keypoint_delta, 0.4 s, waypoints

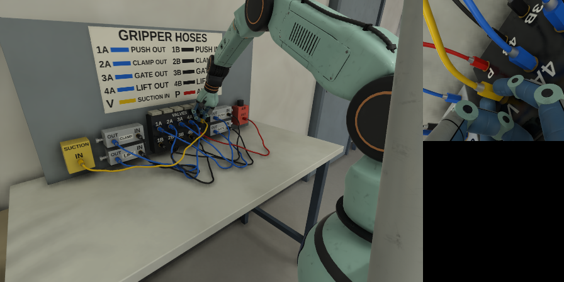R -47 282 964, -28 92 29, -64 -40 66, 18, tips 0 27 99, 14 0 142, -10 -2 141. Base. Camera 413, 0 37 93, 100 1 0

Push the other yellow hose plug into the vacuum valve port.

R503499497490494511510505491t500500501i485501493m513503494 B500500500
